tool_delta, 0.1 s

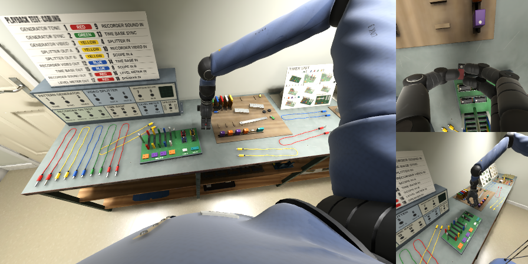R 45 626 547, 1 100 0, -2 0 -100, 6, tips 0 -16 159, 15 12 160, -15 12 160. Base. Head -7 52. Camera 711, 0 79 61, 100 0 0

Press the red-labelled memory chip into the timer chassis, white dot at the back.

R481504496500500467494t500514490i500489494m500489494 B500500500
